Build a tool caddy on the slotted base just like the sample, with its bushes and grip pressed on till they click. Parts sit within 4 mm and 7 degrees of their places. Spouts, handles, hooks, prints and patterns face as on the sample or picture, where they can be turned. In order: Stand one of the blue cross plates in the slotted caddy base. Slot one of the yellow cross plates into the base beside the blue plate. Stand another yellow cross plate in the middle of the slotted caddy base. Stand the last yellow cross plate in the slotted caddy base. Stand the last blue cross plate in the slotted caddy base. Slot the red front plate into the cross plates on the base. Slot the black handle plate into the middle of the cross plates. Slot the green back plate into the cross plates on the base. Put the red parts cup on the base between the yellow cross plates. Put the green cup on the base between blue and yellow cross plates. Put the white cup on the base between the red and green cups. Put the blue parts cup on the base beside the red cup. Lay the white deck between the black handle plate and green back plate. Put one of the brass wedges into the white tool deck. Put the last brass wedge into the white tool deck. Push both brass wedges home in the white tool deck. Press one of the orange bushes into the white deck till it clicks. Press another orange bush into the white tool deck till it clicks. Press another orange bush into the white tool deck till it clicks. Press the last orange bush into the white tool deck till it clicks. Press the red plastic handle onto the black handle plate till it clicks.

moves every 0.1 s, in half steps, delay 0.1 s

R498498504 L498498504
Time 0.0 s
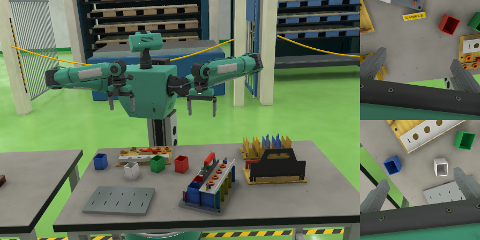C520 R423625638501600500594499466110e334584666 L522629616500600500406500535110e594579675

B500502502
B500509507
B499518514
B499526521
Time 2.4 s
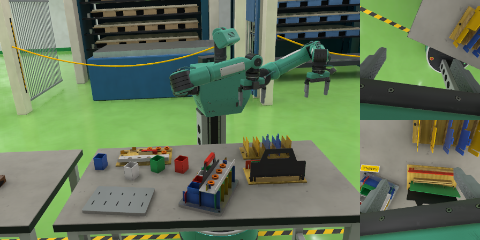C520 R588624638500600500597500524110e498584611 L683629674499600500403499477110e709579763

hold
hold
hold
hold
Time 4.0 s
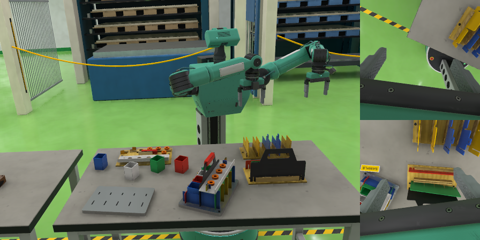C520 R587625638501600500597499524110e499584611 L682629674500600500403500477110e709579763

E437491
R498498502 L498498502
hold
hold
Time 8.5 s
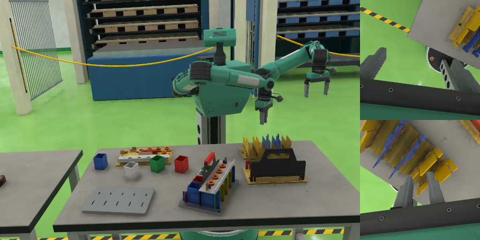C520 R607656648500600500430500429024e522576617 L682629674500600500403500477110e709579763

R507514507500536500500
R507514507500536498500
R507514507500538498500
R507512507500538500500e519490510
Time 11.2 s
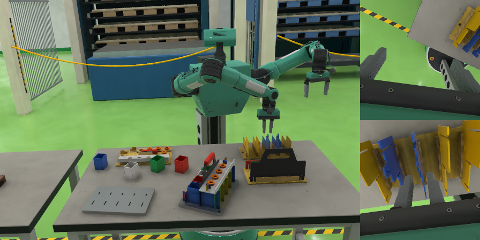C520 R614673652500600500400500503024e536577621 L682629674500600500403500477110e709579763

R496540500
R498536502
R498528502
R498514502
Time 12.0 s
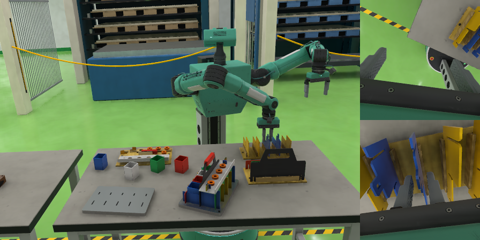C520 R614683652500600500400500503024e538582621 L682629674500600500403500477110e709579763

hold
R498498502
hold
hold
R498476502
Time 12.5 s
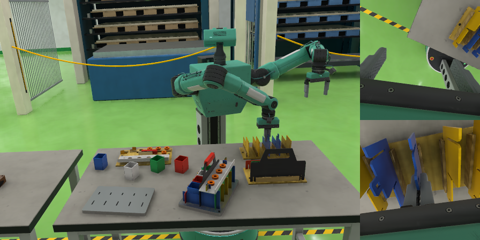C520 R614683652501600500400501503003e538582621 L682629674500600500403500477110e709579763

R498448502
R498422502
R496406500
R492408499
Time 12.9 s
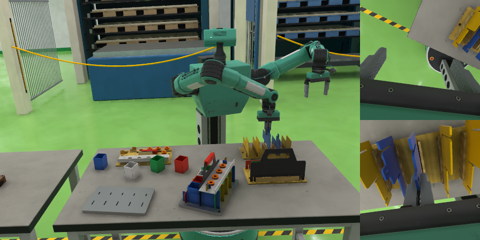C520 R614668652501600500400501503003e533574622 L682629674500600500403500477110e709579763

R486422498
R464436488
R439446475
R418458465500502500500
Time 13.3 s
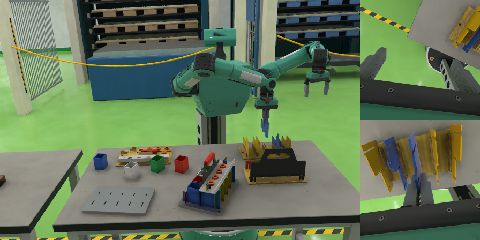C520 R606653649501600500400501503003e522566621 L682629674500600500403500477110e709579763

R405470460
R399480459
R401484459500502502500
R401488459e396498501
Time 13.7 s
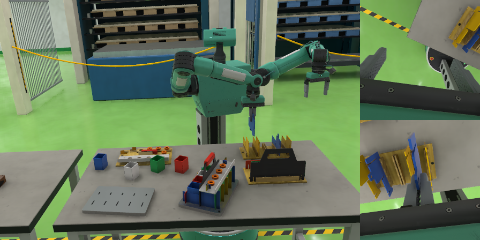C520 R585648639501600500400501504003e498564619 L682629674500600500403500477110e709579763

R399494459e394502506
R399496459500502500500
R399498459
R399500459
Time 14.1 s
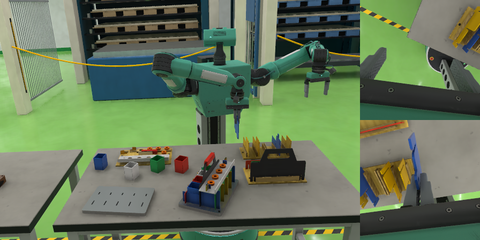C520 R563647630501600500400501506003e473566621 L682629674500600500403500477110e709579763

R399500457500502502500
R399502457e399528531
R399504459500502500500e402528539
R401504459e406532542
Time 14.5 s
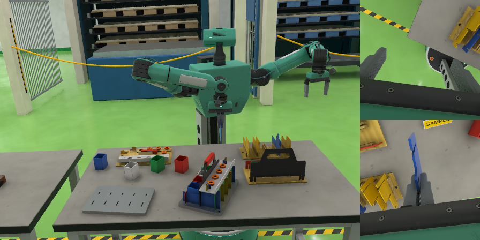C520 R540648620501600500400501507003e449573628 L682629674500600500403500477110e709580763

R401504457e414536544
R399506457e419536547
R401508457498502500500
R401508457
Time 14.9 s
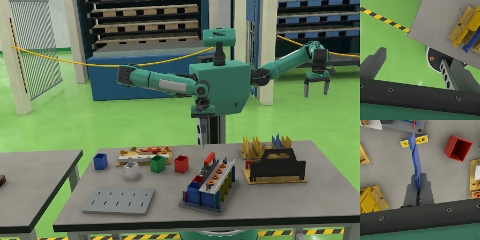C520 R516650609501600499400501508003e430582639 L682629674500600500403500477110e709579763

R401508459500502502500
R401510457
R403512456500502500500e455534545
R403512456e462530542
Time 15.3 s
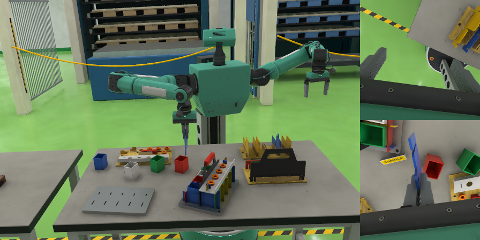C520 R496652600501600500400501509003e417591650 L682629674500600500403500477110e709579763

R403510458498502500500e466532540
R403512458e472532535
R401514457500502500500e479526528
R401514457
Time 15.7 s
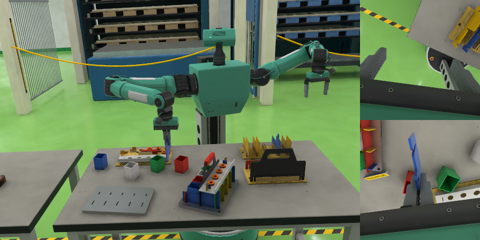C520 R474656590501600500401501510003e410598659 L682629674500600500403500477110e709579763

R403514456500502502500
R405514458498502502500
R405514456498502500500
R403518456
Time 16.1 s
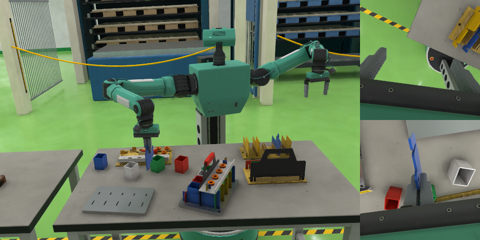C520 R452659580501600500401501512003e407603663 L682629674500600500403500477110e709579763

R403518456498502500500
R405520458
R407520458500502502500
R405522456
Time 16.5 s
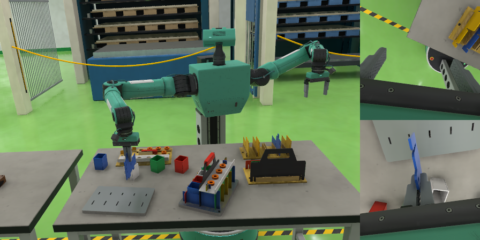C520 R430665571501600500401501513003e408604662 L682629674500600500403500477110e709579763

R406524454498502500500
R409526456
R411528457498502502500
R419532463498502502500
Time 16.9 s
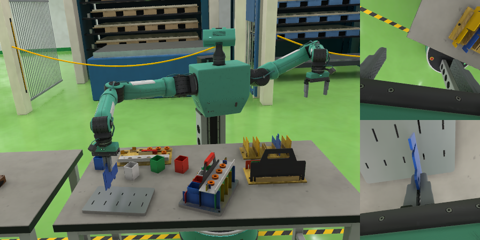C520 R409671561501600500401501514003e412604654 L682629674500600500403500477110e709579763

R436532469e531506452
R459528478e528504459
R481522488
R494510497
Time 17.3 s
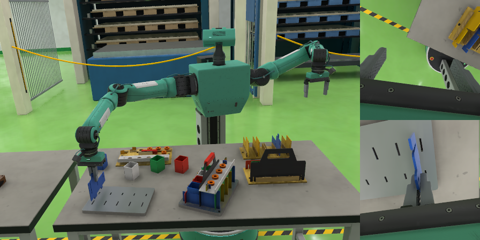C520 R398679556500600500401500515003e417606646 L682629673500600500403500477110e709579763

hold
hold
hold
hold
hold
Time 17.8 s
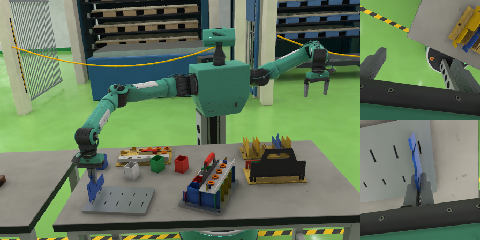C520 R398679556500600500401500514003e417606646 L682629674500600500403500477110e709579763

R504496502
R506496501
hold
hold
hold
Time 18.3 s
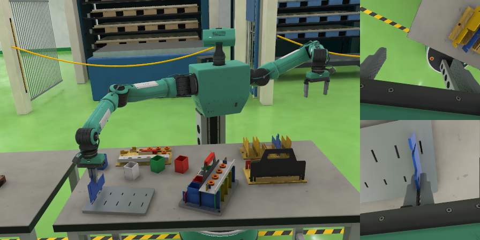C520 R399679556500600500401500514003e417606646 L682629674500600500403500477110e709579763

R494504497500502500500
R485510492498502500500
R487516491
R494518497
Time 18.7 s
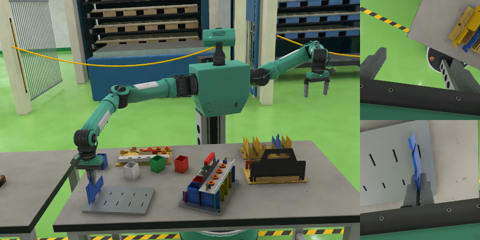C520 R397681554500600499401501515003e419608643 L682629673500600500403500477110e709579763

R498518502
R500516504
R500506504
R501502506500502502500
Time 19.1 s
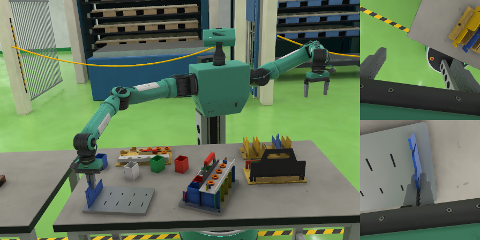C520 R396684553500600499401500515003e420609642 L682629674500600500403500477110e709579763

hold
hold
R500502504500500500512
hold
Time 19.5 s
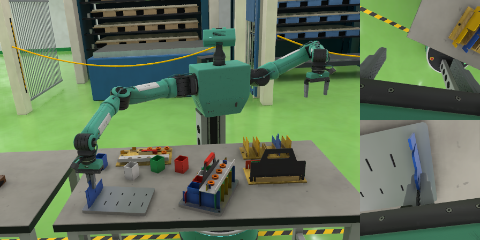C520 R396684554500600499401500515015e420609643 L682629674500600500403500477110e709579763

R500502504
hold
hold
hold
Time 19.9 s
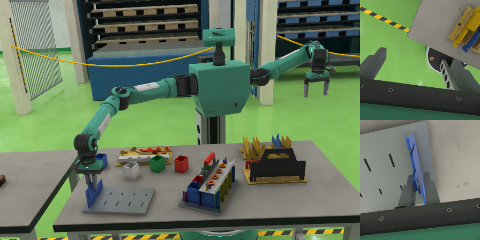C520 R396685554500600499401500516015e420609643 L682629674500600500403500477110e709579763

R500474504
R500450504
R502436504
R507434505
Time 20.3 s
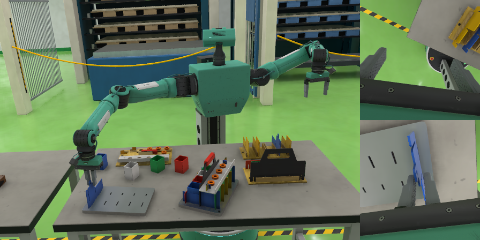C520 R396676554499600499401500516015e419606645 L682629674500600500403500477110e709579763

R526440515
R547450527
R569462539500498500500
R586470547
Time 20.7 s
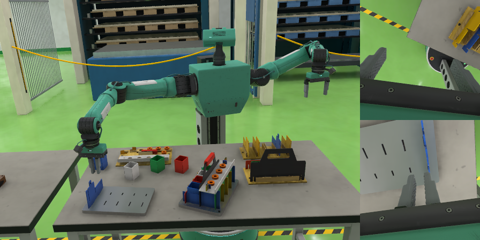C520 R406666559499600498401500515015e413603653 L682629674500600500403500477110e709579763

R596476552e475498543
R598484552502498500500
R598488552
R596492552502498498500
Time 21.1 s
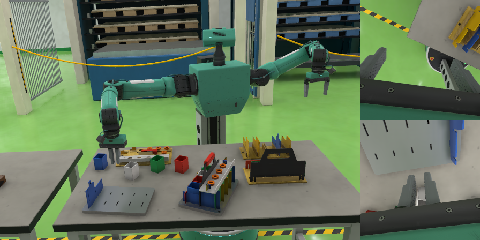C520 R427662570499600499401499514015e408604662 L682629674500600500403500477110e709579763

R596494554500498498500
R596496554500498500509
R598496552
R598498552502498498500e504488496
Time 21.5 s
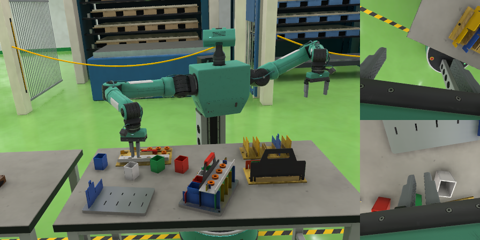C520 R448661581499600498401499513024e406606665 L682629674500600500403500477110e709579763

R598500552
R598500552
R598502552502498500500
R596502552
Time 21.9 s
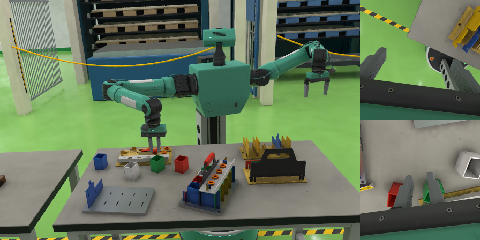C520 R470661592499600498401500511024e408603662 L682629674500600500403500477110e709579763

R596502552
R596502552500498498500e526472461
R596504552
R596504552500498500500
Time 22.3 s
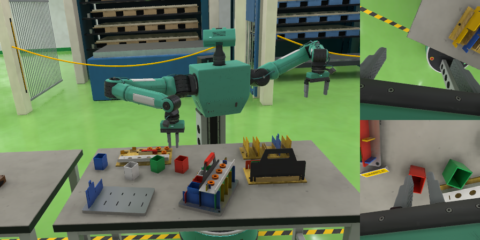C520 R492662603500600498401500510024e413597654 L682629674500600500403500477110e709579763

R596504550502498500500
R596504550502498498500e556462440
R596504550500498498500
R594504550500498500500
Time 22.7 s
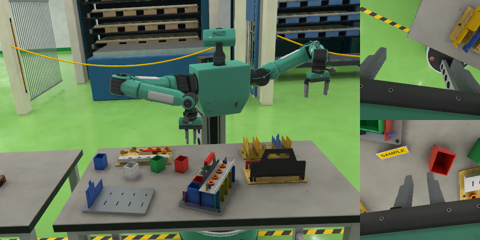C520 R514663614500600498400500509024e426590640 L682629674500600500403500477110e709579763

R594506550500498500500
R596506550e591472434
R594506550500498498500e598472439
R594506550e605478444
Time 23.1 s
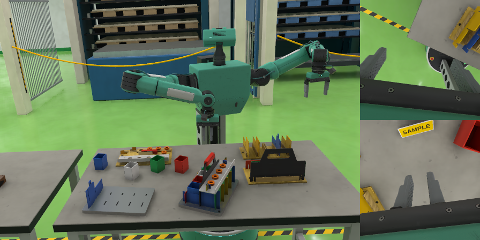C520 R535665625499600498400499507024e446583626 L682629674500600500403500477110e709579763

R594506550500498498500e611482450
R594506550
R594506548500498500500
R594506548
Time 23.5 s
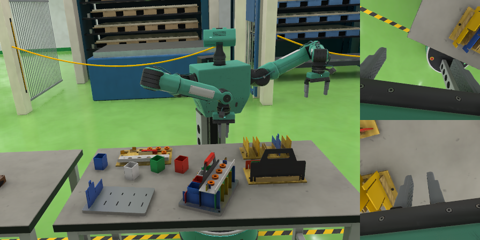C520 R559667637499600498400499506024e472580615 L682629674500600500403500477110e709579763

R594506550500498498500e620496479
R590508549500496498500e615498487
R581508543e604504493
R571506539e588506498
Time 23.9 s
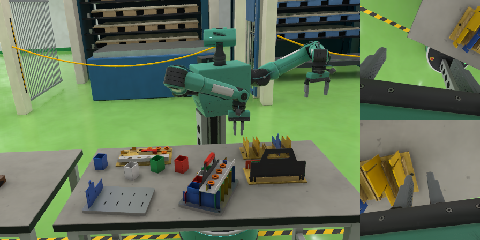C520 R577669647499600498400499504024e498579612 L682629674500600500403500477110e709579763

R551502529
R532502519
R513500509
hold
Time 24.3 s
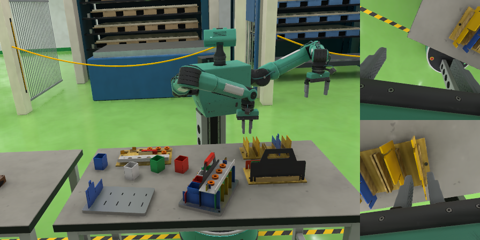C520 R586669651499600499400499504024e508580613 L682629674500600500403500477110e709579763

hold
hold
hold
hold
R494500501
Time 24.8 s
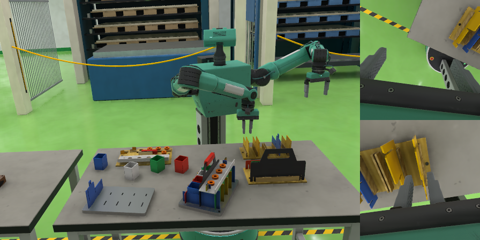C520 R586669651500600499400500504024e508580613 L682629674500600500403500477110e709579763

R492500501
hold
hold
hold
R501518508502498498500
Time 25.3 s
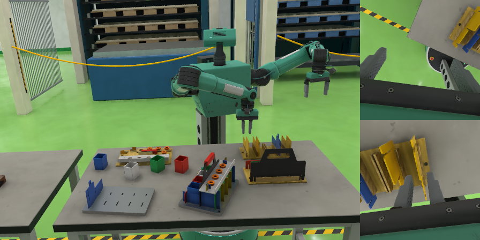C520 R585669651500600499400500504024e508580613 L682629674500600500403500477110e709579763

R504538514502496498500
R501544510
R501542506
R498538504502500498500
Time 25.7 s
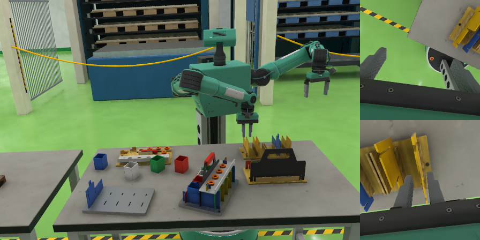C520 R586678652501600500400501502024e511586611 L682629674500600500403500477110e709579763

R498530502
R498516500500500500500
R496504500
hold
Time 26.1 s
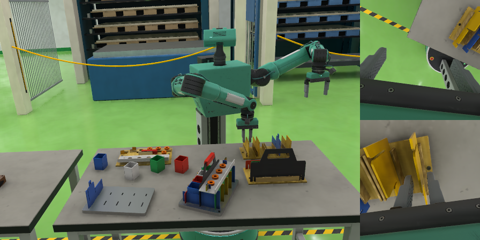C520 R586683652501600500400501502024e512589610 L682629674500600500403500477110e709579763

R498498502500500500476
hold
hold
hold
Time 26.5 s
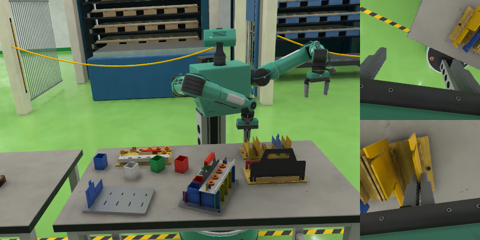C520 R586683653501600500400501502003e512589610 L682629674500600500403500477110e709579763

hold
hold
R498476502
R496454500
R492446497e477464507
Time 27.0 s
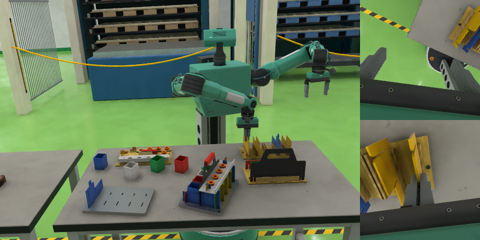C520 R586678652500600500400500502003e511586611 L682629674500600500403500477110e709579763

R481446492
R455448479
R430456463500502500500
R414468453
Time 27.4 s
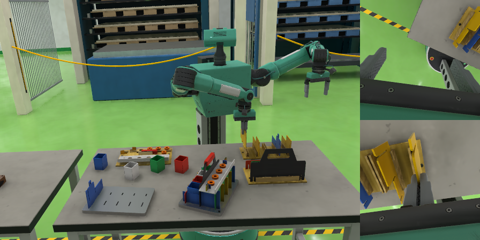C520 R577668648501600500400501503003e496580612 L682629674500600500403500477110e709579763

R408474450500502500500
R406480450e381498519
R406484450500502500500e384502527
R406488450e383510533
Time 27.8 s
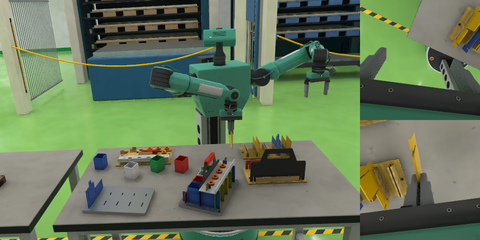C520 R557663636501600500400501504003e469579616 L682629674500600500403500477110e709579763

R406492450500502500500e390516538
R404494448e394518546
R406494448500502502500
R406494448
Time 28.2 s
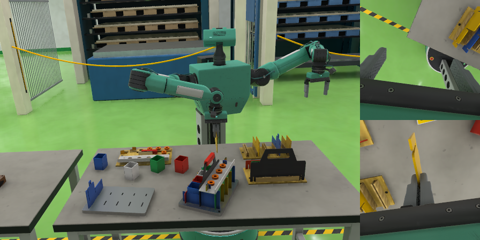C520 R533662622501600501400501506003e445584626 L682629674500600500403500477110e709580763

R406496446498502500500
R406498448498502500500
R406498448500502500500e434524556
R408498446500502500500
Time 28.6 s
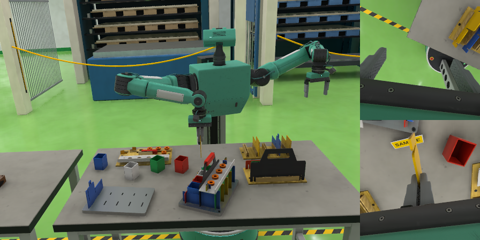C520 R515662612502600501400502507003e426591639 L682629674500600500403500477110e709579763

R408500448500504502500
R408502448
R408502446
R408504446498502500500e468520540
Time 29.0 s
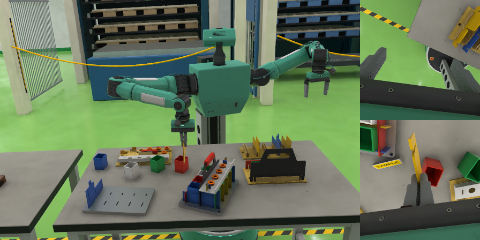C520 R494662600501600501400501508003e416597650 L682629674500600500403500477110e709579763

R408504448e474516535
R408504448500502500500e481516526
R408506448e486514520
R408506446500502500500e491510513
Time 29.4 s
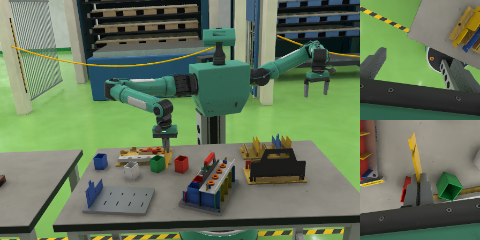C520 R473664588502600501400502510003e411601657 L682629674500600500403500477110e709579763

R410506446
R410508448498502502500
R408510448498504502500
R408510448
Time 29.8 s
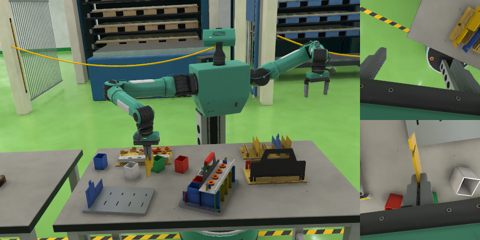C520 R452666575501600501401501512003e410603658 L682629674500600500403500477110e709579763

R410510448498502500500
R412514445e515490476
R412516445500502500500
R412518445
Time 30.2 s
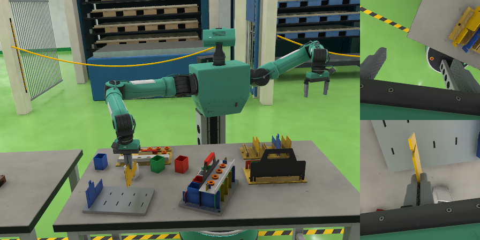C520 R432670563502600501401502513003e412602654 L682629674500600500403500477110e709580763

R414522449498502500500
R425526456
R438528463498502502500
R461528474
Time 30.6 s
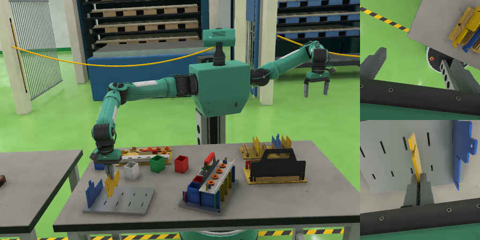C520 R414676554502600501401501514003e418605645 L682629674500600500403500477110e709580763

R482522486
R495510494
hold
hold
